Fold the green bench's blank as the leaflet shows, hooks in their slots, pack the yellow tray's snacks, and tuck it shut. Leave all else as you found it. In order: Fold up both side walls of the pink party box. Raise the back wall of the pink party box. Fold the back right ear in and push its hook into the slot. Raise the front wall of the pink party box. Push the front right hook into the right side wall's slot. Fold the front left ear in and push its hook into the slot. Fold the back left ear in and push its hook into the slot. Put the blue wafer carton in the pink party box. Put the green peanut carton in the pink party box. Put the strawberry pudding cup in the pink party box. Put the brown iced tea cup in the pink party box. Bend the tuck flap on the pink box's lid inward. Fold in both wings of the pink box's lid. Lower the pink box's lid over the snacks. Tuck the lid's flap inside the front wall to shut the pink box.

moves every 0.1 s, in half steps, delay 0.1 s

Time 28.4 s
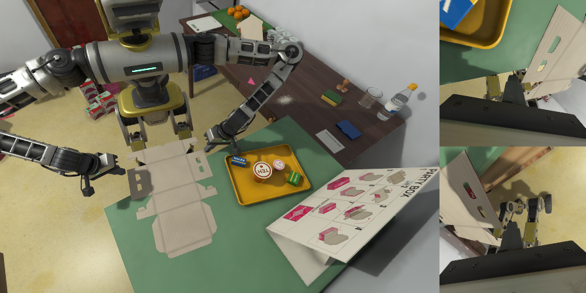C556 R426689342539587528415546476000e336624344 L501689370451587496420454463000e571613423

hold
hold
R500500500
L498500499
R508496501 L491498496499498502500
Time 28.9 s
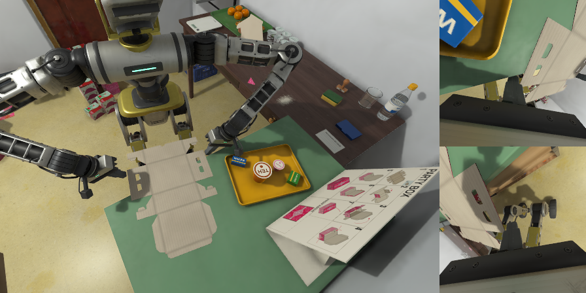C556 R427689340544586526417550475000e335624345 L502689368450586492420451465000e571613424

R516492503499498502500 L485492495
R515480500 L486480496498498499500
R512468499498498499500 L492468494
R519460498494500495500 L490460484494500499500
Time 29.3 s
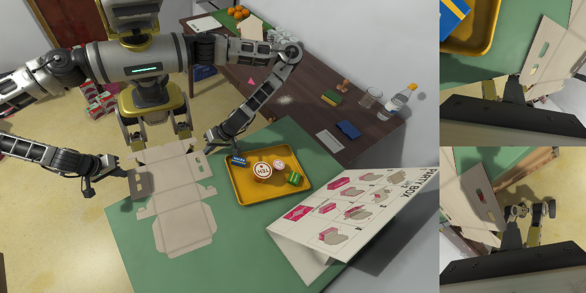C556 R429687340543587526417549474000e337625343 L500687367450586491421450464000e571613423

R525460487492500494500 L491460472489500500500
R534462469492500490500 L495464454487500500500
R542470455494502489500e522496477 L498470437487500505500e494484469
R550476448498502486500e528500471 L496476428489500510500
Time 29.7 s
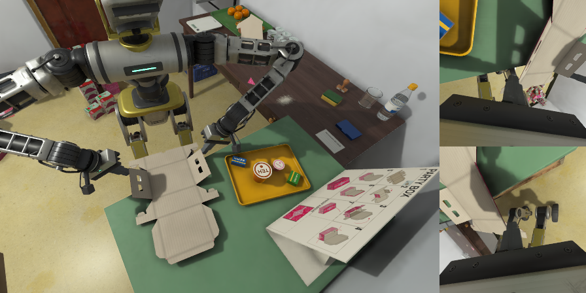C556 R434678337547586521419551471000e338624341 L498678361451586485421448468000e571610422

R554480450501500483500 L495480425490500513500
R552484458504500482500 L489484431493502516500
R550490468506502483500 L483488442494502517500
R553496485506502481500 L468496455492500518500
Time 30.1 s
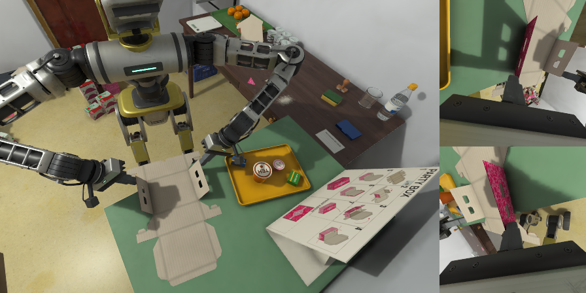C556 R445674326557579521426561472000e345625335 L497674345443579479426439472000e569610413

R557504504506500481500 L454504466492498518500
R559518516503500488500 L446518473494498513500
R557530519 L445530477e480510447
R545536516501500498500 L455536484500500500500e477504448
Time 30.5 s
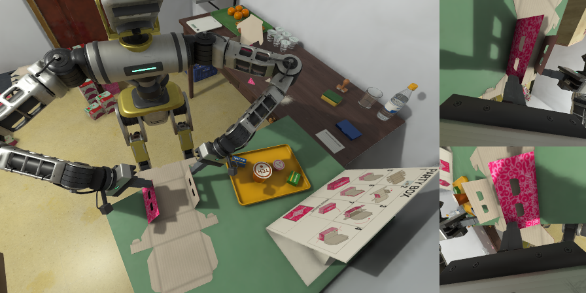C556 R458675326566571524433570475000e352630331 L488675337434571475434429475000e567614405

R532534512 L467534490
R518528508 L481526494
R509518504 L491518496
R504508502 L496510498
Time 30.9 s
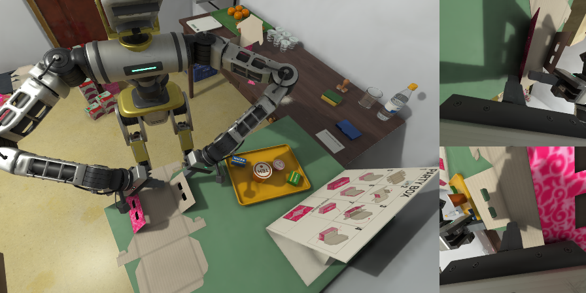C556 R466682329566571525434571475000e359634328 L480682334433571475434429475000e563616396

hold
hold
R500500500
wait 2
R498478499 L502476501
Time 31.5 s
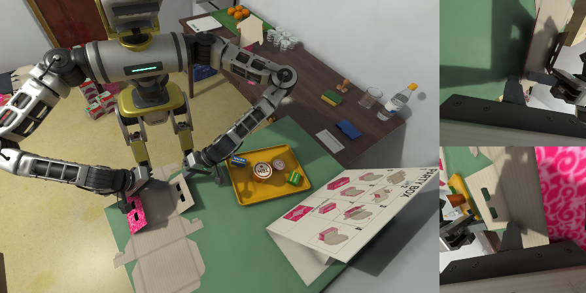C556 R466683329566571525434571475000e359635328 L479683334434571475434429475000e562617395

R496454498 L504452502
R491436496 L507438503499500497500
R487432494e486466498 L510434502497500492500
R479436488e482462501 L514438502491500481500
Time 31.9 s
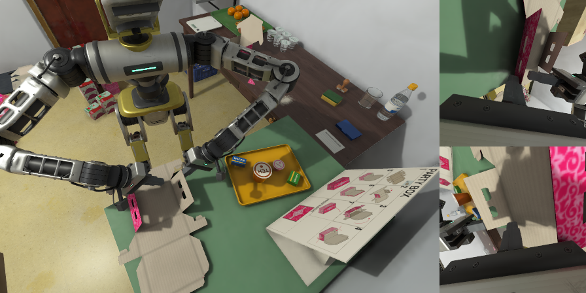C556 R465674329566571524434571475000e358631328 L480674334434571475433430476000e564612397

R472446480e477472507 L520450505489498471524
R473462468502500496500 L519468502489496471500
R478480457503500493500 L513484500489496475500e488452497
R479496440504500491500 L514494498487494475500
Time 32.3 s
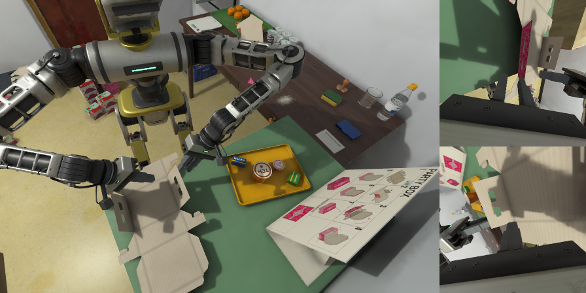C556 R460663324567570525435572476000e353625329 L484663335448580468422441479024e563600399

R477502426503500488500 L517498497485494471500
R477504421506500487500 L519500498485494469500
R479506425507502490500 L517502497485492469500
R485510432514510493500 L516502494485490471500
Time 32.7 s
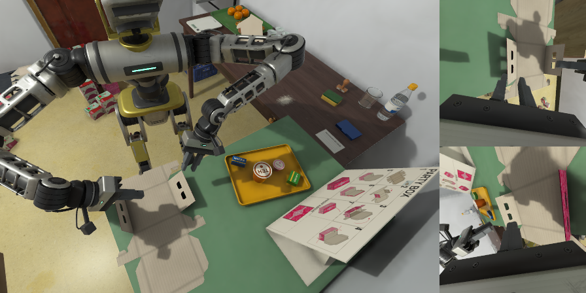C556 R455662309573563527441578478000e352628330 L488663334467585458412457481024e560592398

R491514439523516497500 L513502495486490474500
R497514448528520502500 L509502495490492478500
R500514461529522504500 L506502496492494483500e483488479
R502514470528522506500 L505502498492496488500
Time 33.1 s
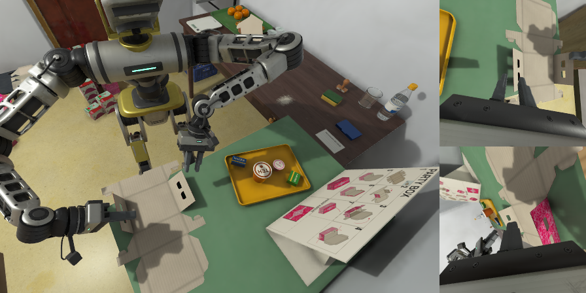C556 R452665295577557529442581497000e357631328 L490663333488584448406473478024e556589393

R503514473528522506500 L504502500493496490500
R507514475528522506500e518498490 L503502499495496491500
R505516478528522506500 L502502496495496491500
R505512478528520506500 L503502497495496491500
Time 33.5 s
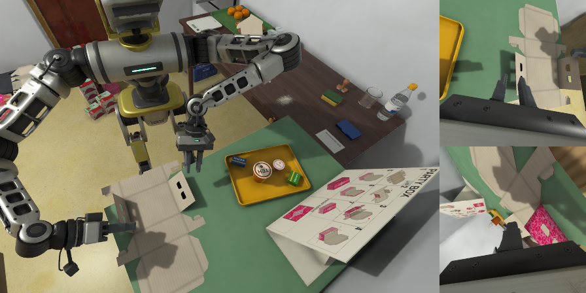C556 R453668289579554528440576524000e361632327 L491663333496582443405480477024e554588389

R505514478529520509500 L503502499497496492500
R507514479529522509500 L503502499497496492500
R507514479528522506500 L503502499494496493500
R505514478528522506500 L501502498494496493500
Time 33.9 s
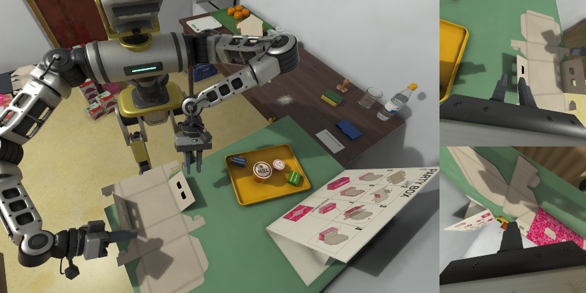C556 R454670285580553527441566546000e365633325 L492664332502581441405484474024e551587386

R505514480529520509500 L501502498497496492500
R505514480527520508500 L501502498495496491500
R507514479528522506500 L503502499495496491500
R507514479528522506500 L503502499496496494500
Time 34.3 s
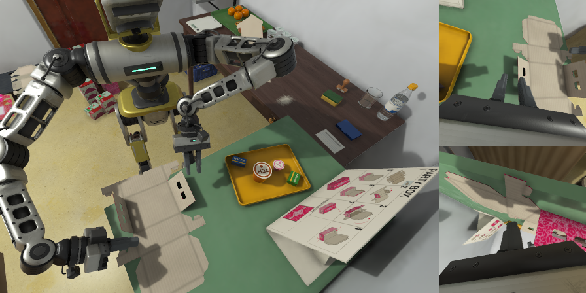C556 R456674280582551525448548571000e369634324 L492664332510578438405490472024e548588383

R507514479530520507500 L503502497494496493500
R505514478530520507500 L503502499495496491500
R505514478527522508500 L501502498497496492500e479494484
R505514478527522508500 L501502498496496494500
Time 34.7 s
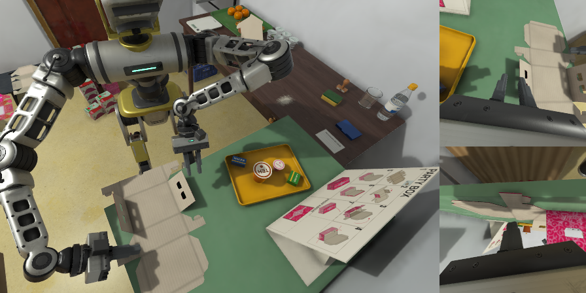C556 R457677276583550524457530585000e374635322 L493665332515575436405493469024e545588380

R505512478528520506500 L503500499494496493500
R506512483522516505500 L503502499496496494500
R503510488517514506500 L501502498498498495500
R502506490514510504500 L500500500498498495500
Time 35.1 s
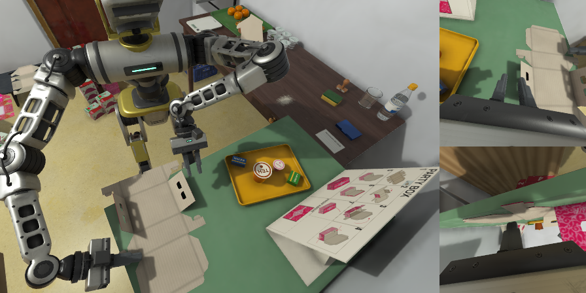C556 R458680271584550521471508596000e379636321 L493665331522572434406498466024e542587377

R501504492508506501500 L500500500
R502502496504504500500
hold
hold
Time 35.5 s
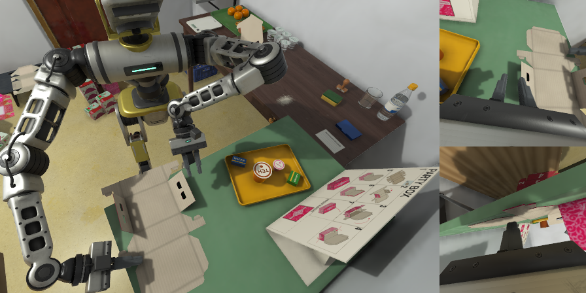C556 R459681269584550520477500597000e381636321 L493665331524571434406500466024e540588376

R504498502499498502540 L502502496504500506476
R506498505498494504540 L505506494509502515500
R510496507498492505540 L507510490514504522500
R514496508498490505540 L507510490519504526500
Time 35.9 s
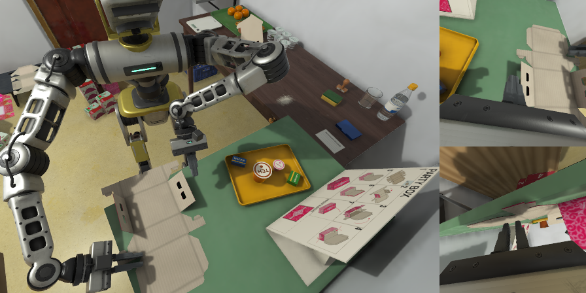C556 R459681270583551521475500597028e382636321 L494666330520574436406496466000e544588378

R514496508498490505540 L505510489520504529500
R514496508498490505500 L506508487519504531500e534506537
R514494508498490505500 L506510487519504531500
R514496508499490506500 L506510487518504528500
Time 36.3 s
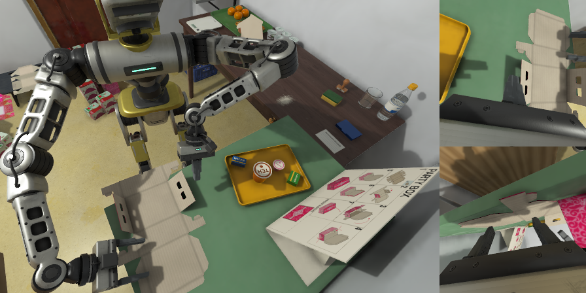C556 R462680272579555526468501595080e386634320 L495668328501585447408481467000e552590386

R517500510499490506500 L506514487518504528500
R519500511497492507500 L505514485517504530500
R521500512496492509500 L506516483517504530500
R523504513496492509500 L506520483517504530500
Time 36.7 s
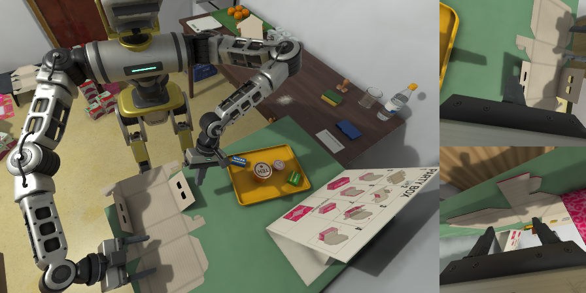C556 R466679274575558531462500593080e392632319 L496670325483589458412467466000e557594391

R527508517496492509500 L506528481516504532500
R529510518496492509500 L505530478515504531500
R526512516497494507500 L500526480511502525500
R517516510498496505500 L494518484508502517500
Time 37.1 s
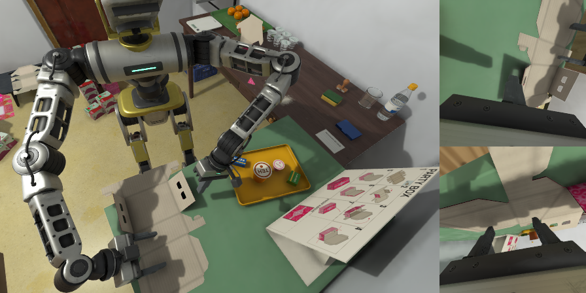C556 R472681277568565534456500590080e397631319 L498676320459586471422450463000e560604391

R508518506 L486510487505502509500
R501518503 L483504490
R500512500 L477494487e488490483
L470482484499500502500e485488480
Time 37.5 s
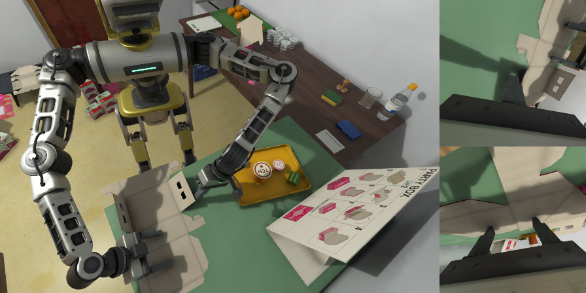C556 R474684279566567534454500589080e400632319 L495679317452584475426445461000e558609389

L460474477495500511500e491500487
L449472472488500521500e492516488
L443486470487500525500e492528488
L440500468488500521500
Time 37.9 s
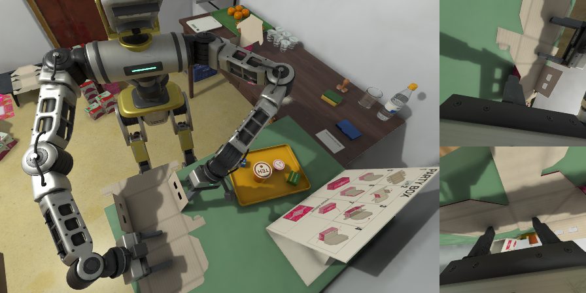C556 R474684279566567534454500589080e400632320 L487674313445578471430438464000e556609385

L442518469494500513500
L447530472498500505500
L459536479
L472534485
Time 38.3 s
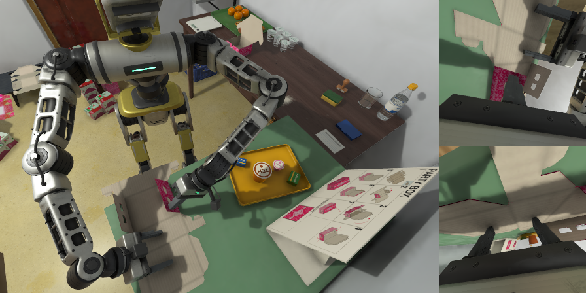C556 R474684279566566534454500589080e400632320 L474677306437571468437429468000e550616379

L483526490
L489518495
L497510497
R501508503 L503504499
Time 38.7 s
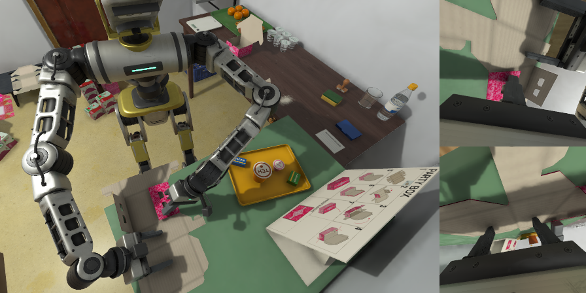C556 R474684279566566534454500589080e400632320 L469682304437570467437429468000e546620375

R513508506499502502500 L517504506500502500500
R525508512499506502500 L534504513500506500500
R534508518499508502500 L545504518501508498500e524504524
R536508518500510500500 L548504520501510498500e525504527
